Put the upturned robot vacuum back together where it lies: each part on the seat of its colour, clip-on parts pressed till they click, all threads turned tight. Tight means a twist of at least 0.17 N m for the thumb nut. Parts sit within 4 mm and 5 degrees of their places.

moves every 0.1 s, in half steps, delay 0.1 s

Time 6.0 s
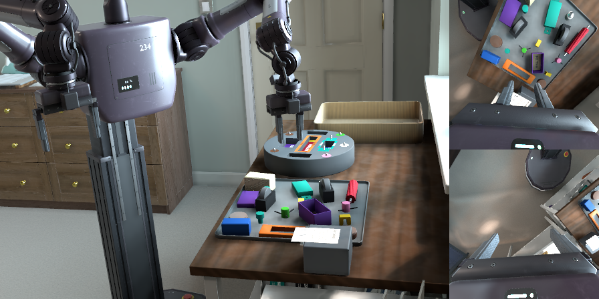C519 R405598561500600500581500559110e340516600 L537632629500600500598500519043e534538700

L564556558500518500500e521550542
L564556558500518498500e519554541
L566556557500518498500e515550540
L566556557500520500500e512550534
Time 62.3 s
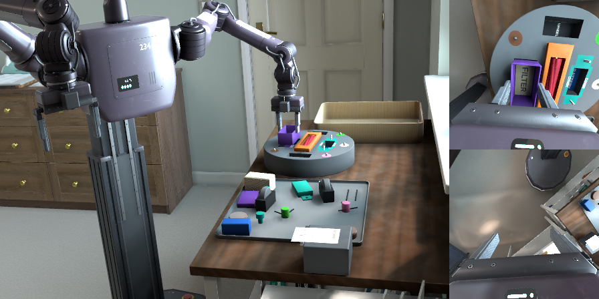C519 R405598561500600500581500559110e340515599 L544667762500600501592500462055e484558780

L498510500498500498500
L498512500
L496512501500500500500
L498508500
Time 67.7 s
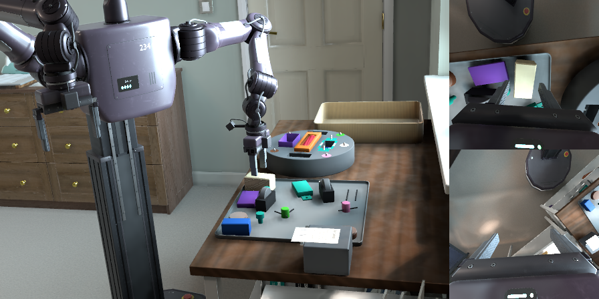C519 R405598561500600500581500559110e340516599 L512677696500600500545499589062e519570760

L498524502
L500518502
hold
hold
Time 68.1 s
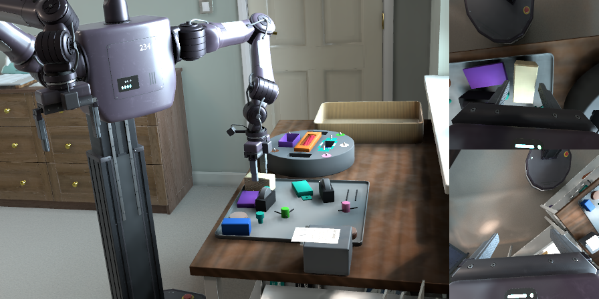C519 R405598561500600500581500559110e340516600 L513683696500600501545499589062e522570756

L498498500
L498498500500500500460
L498500500500500500460
L498500500498500500460
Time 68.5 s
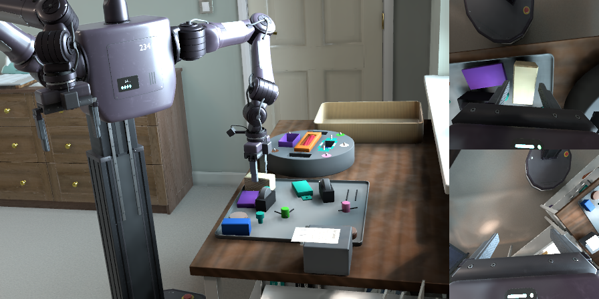C519 R405598561500600500581500559110e340516599 L513683696500600501545499589062e522570756

hold
L498498502500500500460
L498498502500500500490
L500494500500500500490
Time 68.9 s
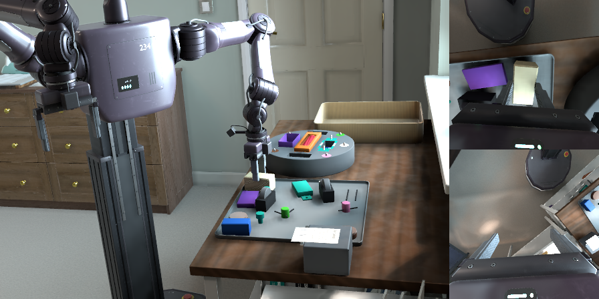C519 R405598561500600500581500559110e340516599 L512683696500600500545500589046e522570757

L500486502500502500490
L502466508500506500500e486490519
L506440517500510500500e463486539
L511422530500518500500e440486556
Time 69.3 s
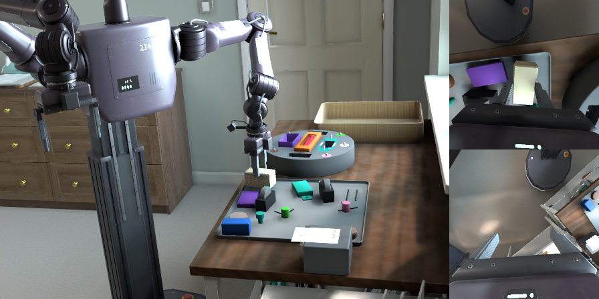C519 R405598561500600500581500559110e340516600 L513677697500600500548500588046e520569759

L518412543500526498500e420490564
L522420553502532500500e423486551
L524438556502536500500e434470537
L528462555500538500500e446454524
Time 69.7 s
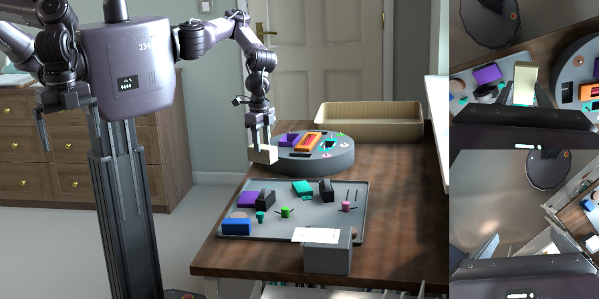C519 R404598562500600500581500559110e340515599 L518659707500600500565500576046e503566772

L529484557500538500500e451460519
L529496557500538500500
L527498558500536500500
L525498558500536498500
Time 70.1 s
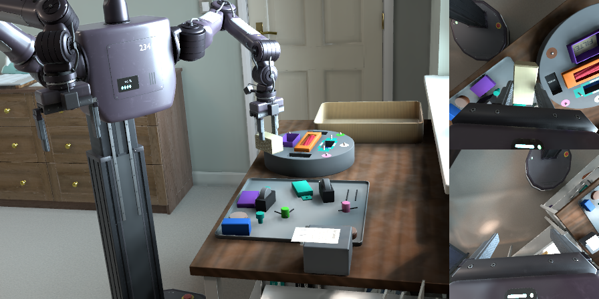C519 R405598561500600500581500559110e340516599 L525656721500600500586500551046e489557778

L525500558502538498500
L525500558502538500500e478490505
L527498558500536500500
L526498556500536500500
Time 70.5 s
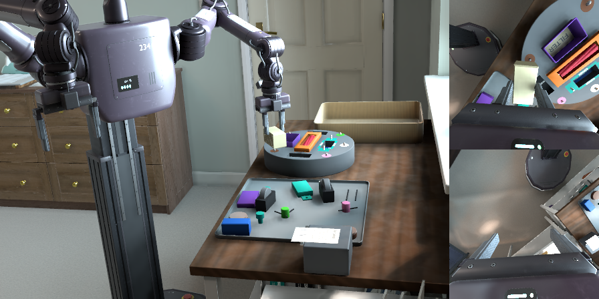C519 R405598561500600500581500559110e340516599 L531656734500600500597500525046e483554779

L526500556500538500500
L527500558500538498500
L525498558500536498500e490490500
L524498556502536500500e500490498
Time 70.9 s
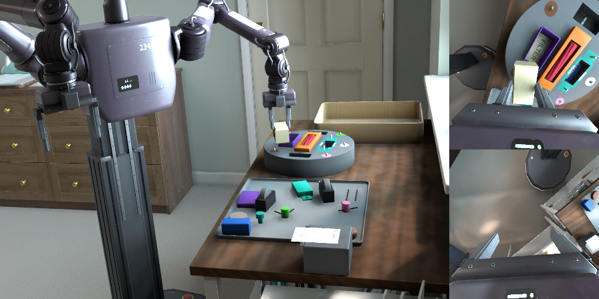C519 R405598561500600500581500559110e340516599 L537656747500600500600500496046e481550779

L526498556502538500500e505490497
L524498554500536500500
L521500549500532500500
L516502537500526498500
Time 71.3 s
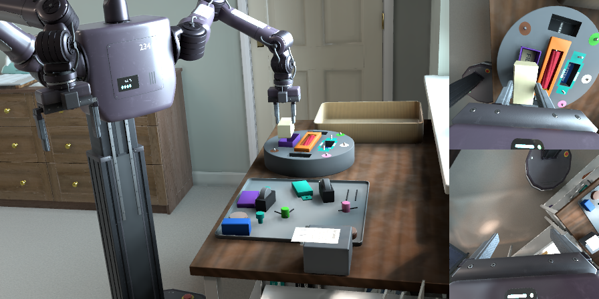C519 R405598561500600500581500559110e340515599 L542656757500600500596500472046e482549778

L509504525500516500500
L503506514500508500500
L499508506
L498508502
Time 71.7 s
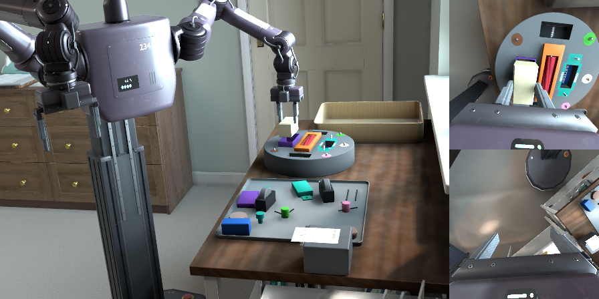C519 R405598561500600500581500559110e340515599 L544658762500600500592500462046e484548777

hold
L498500498
L498500498
hold
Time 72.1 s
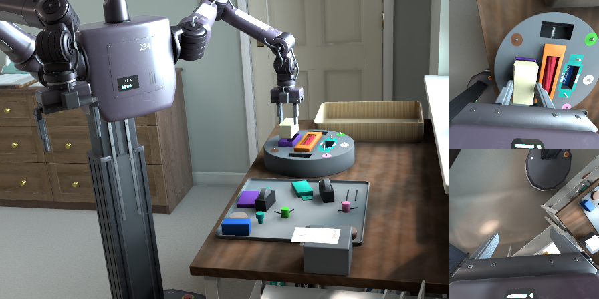C519 R405598561500600500581500559110e340515599 L544659762500600500593500462046e484548777

hold
hold
L498504500
L498510500
L498512500
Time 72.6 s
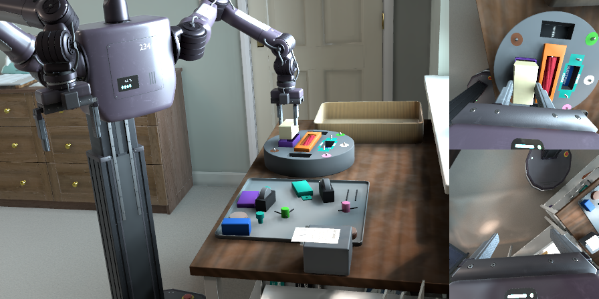C519 R405598561500600500581500559110e340515599 L544660762500600500593500462046e485548777

L496512501
L496516501
L498522500
L498526500
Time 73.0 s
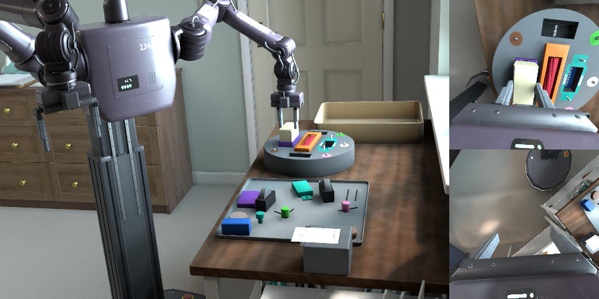C519 R405598561500600500581500559110e340515599 L544664762500600500593500462046e486550777

L498528500
L498528500e512518499
L498528500e510518500
L498526500
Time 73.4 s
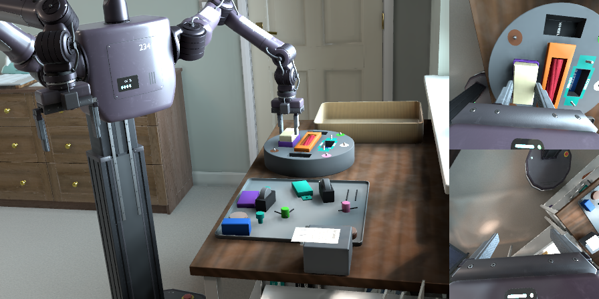C519 R405598561500600500581500559110e340516599 L544669762500600500593500462046e488552777

L498520500
L498512500
hold
L498506500
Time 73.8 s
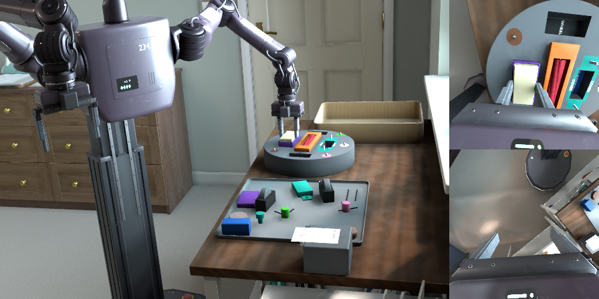C519 R404598561500600500581500559110e340516599 L544672762500600500593500462046e490554777

L498500500
hold
hold
hold
L498500500500500500510
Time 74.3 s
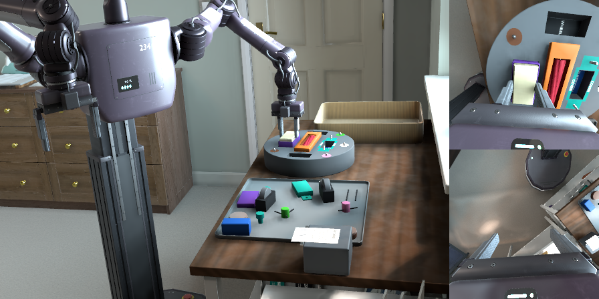C519 R405598561500600500581500559110e340516599 L544672762500600500593500462046e490554777

hold
hold
hold
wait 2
L496496501
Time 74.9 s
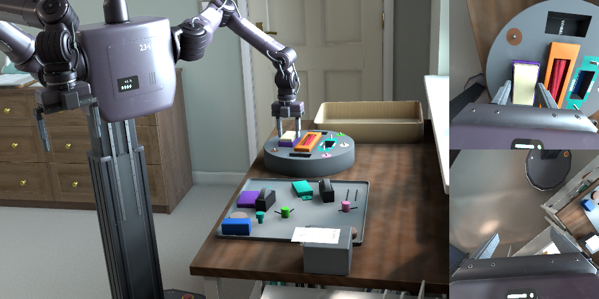C519 R405598561500600500581500559110e340516599 L545672762500600500593500462056e490554777

L496488501
L498476498
L496466489
L494462475500500500507
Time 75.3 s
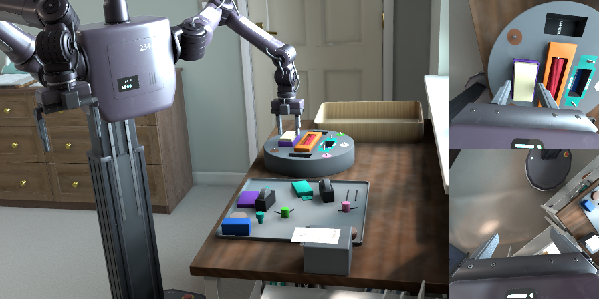C519 R405598561500600500581500559110e340516599 L544668761500600500593500462056e489552777

L489476451500498500500
L487490429500496500500e508510500
L481498410500494500500e518518498
L477500403500494500500e527518494
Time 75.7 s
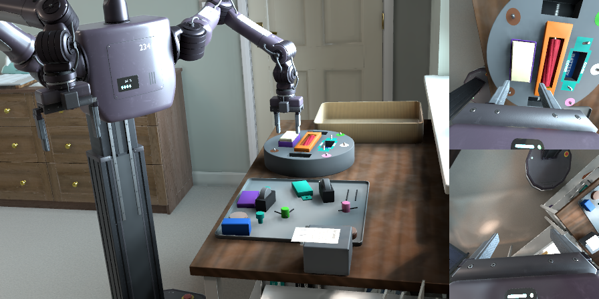C519 R405598561500600500581500559110e340516599 L542664749500600500593500464063e488552777

L471500402500496500500e533518491
L467498403500496500500e535518490
L463498406500494500500e542522485
L460498408500494500500
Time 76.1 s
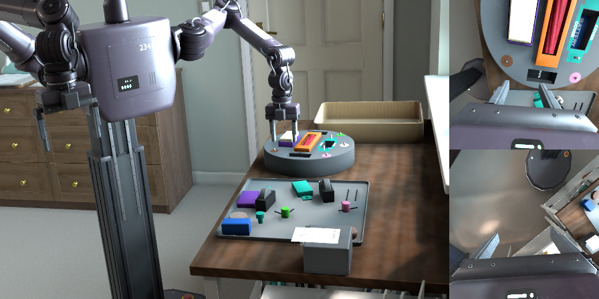C519 R405598561500600500581500559110e340516599 L536664726500600500595500468063e495556775

L456498409498494500500
L454500410498494500500
L450500413500496500500
L444500414500496500500
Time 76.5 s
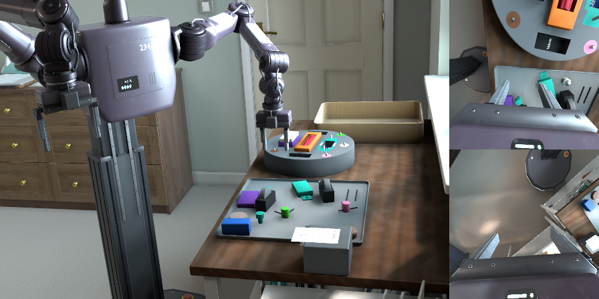C519 R405598561500600500581500559110e340516600 L525664703500600500596500472063e510561767

L441502417500494500500
L439506419500494500500
L436522424500494500500
L435540428500494500500
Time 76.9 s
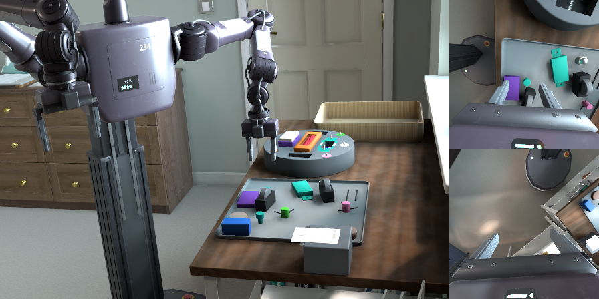C519 R405598561500600500581500559110e340516600 L514666687501600500597500476063e523567756

L442558439498496500500
L453570455498496500500e536542410
L470568476
L488556490
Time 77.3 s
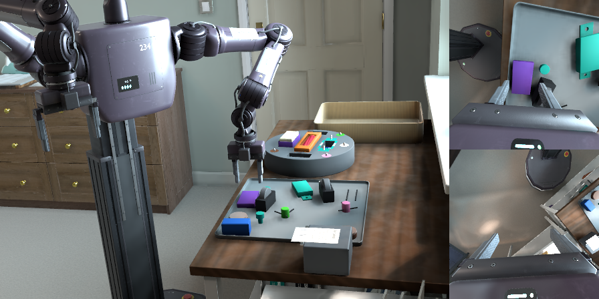C519 R405598561500600500581500559110e340516600 L503679674500600500598500479063e535577735

L494536499
L498516500
hold
hold
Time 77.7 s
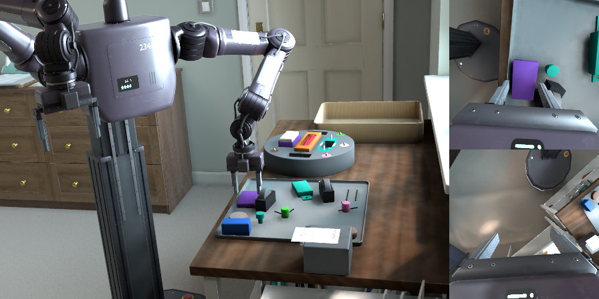C519 R405598561500600500581500559110e340516600 L502687674500600500598500479063e536581730

hold
hold
hold
L500500502
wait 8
L498504502
L498510502
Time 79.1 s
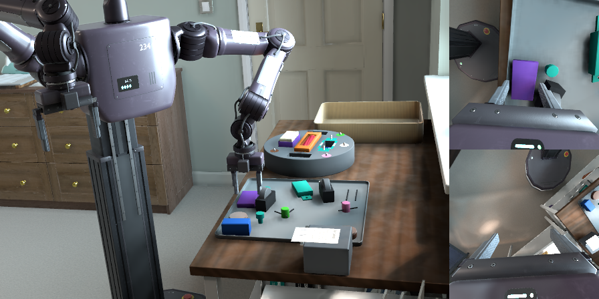C519 R405598561500600500581500559110e340516599 L502687674500600500598500479063e536581730

L498514502
L498514502
L498512500500502500500
L498508500
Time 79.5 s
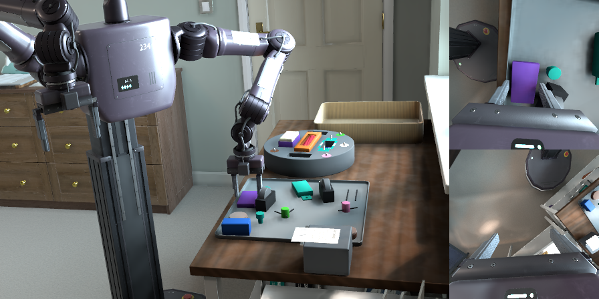C519 R405598561500600500581500559110e340516599 L502690674500600500598500479063e536582729

hold
hold
L500500502500500500460
L500500502500500500460
L498498500500498500460
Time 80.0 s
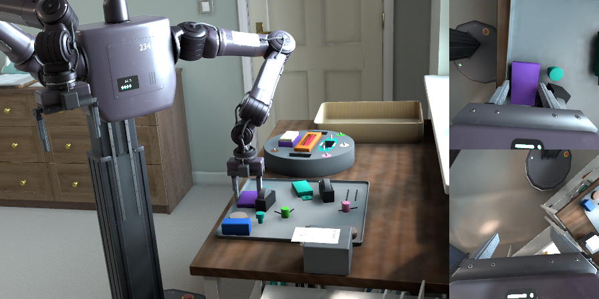C519 R405598561500600500581500559110e340516599 L502691674500600500598500478063e536582729

L498498500
L498500500500500500460
L498500502500502500490
L498498502500500500490
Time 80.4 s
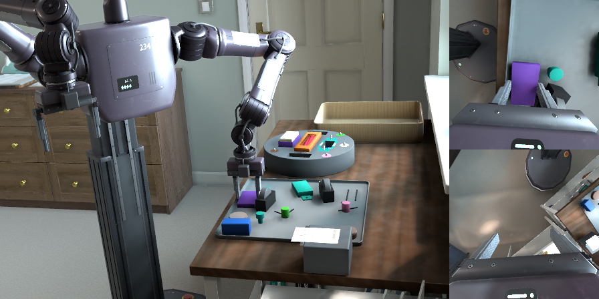C519 R405598561500600500581500559110e340516599 L502691674500600500598500479055e536582729

L500490502500500500490
L500478500
L498452502
L501426504
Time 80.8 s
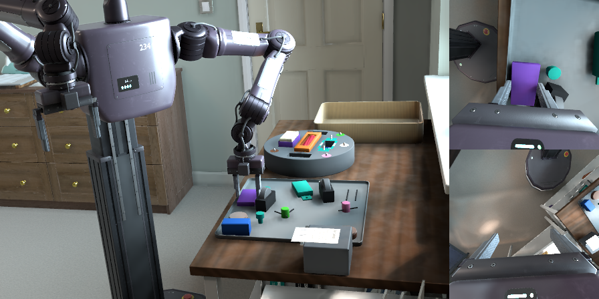C519 R405598561500600500581500559110e340516599 L502687674500600500598500478055e536580731

L511412514
L524410526500502500500
L543420546
L557438565500504500500
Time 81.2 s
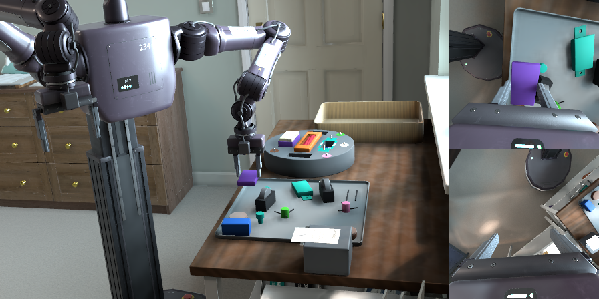C519 R405598561500600500581500559110e340516600 L506668678500600500597500477055e530571745

L564464578500506500500e428462604
L565486584500506500500e425476588
L562496587500504500500
L558500588500504500500
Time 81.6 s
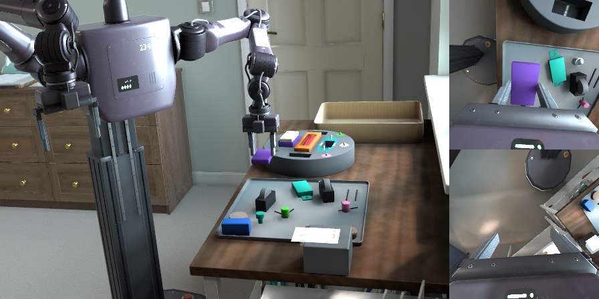C519 R405598562500600500581500559110e340515599 L520661696500600499597500474055e513564766

L552500591502506498500
L549498592502506498500
L545498595500506500500
L542498597500506500500e446484524
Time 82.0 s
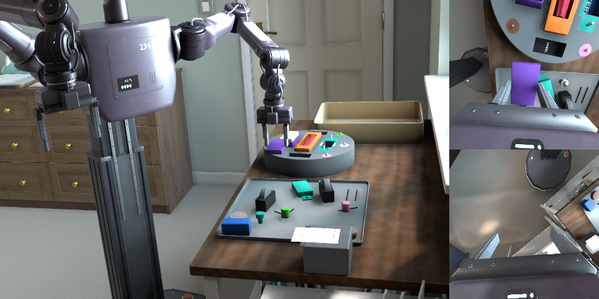C519 R405598561500600500581500559110e340515599 L530662713500600500596500470055e502559773

L538498598500506498500e451488519
L534500599500506498500e456486516
L528500602502506500500e469486509
L522498604502506500500
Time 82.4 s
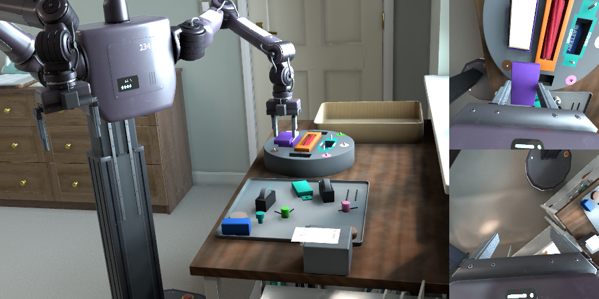C519 R405598561500600500581500559110e340515599 L540662738500600500594500466055e489555778

L519498596
L515500587500504500500
L508502564
L503506540
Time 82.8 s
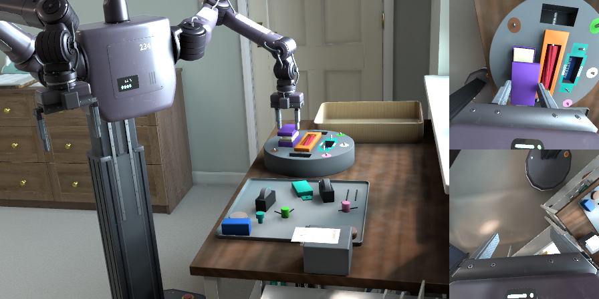C519 R405598561500600500581500559110e340515599 L544662757500600500593500463055e485552778

L502508518502502498500
L499508504
L498506498500500500500
L498504498
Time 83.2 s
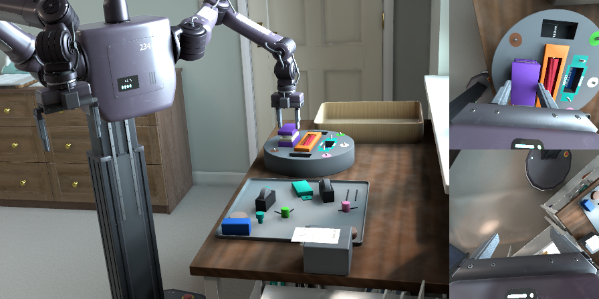C519 R405598561500600500581500559110e340515599 L545664762500600500592500461055e485552778

L498500500
hold
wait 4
L496498499
hold
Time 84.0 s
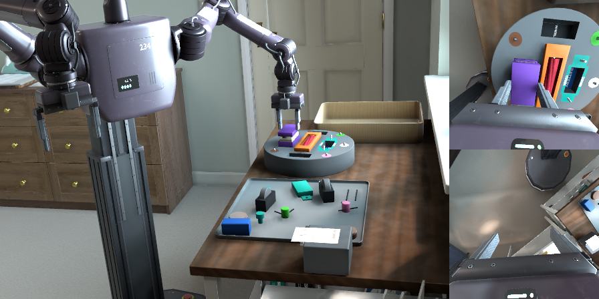C519 R405598561500600500581500559110e340515599 L545664762500600500592500462055e486552778

hold
hold
L498504502
L498510502
L498512500
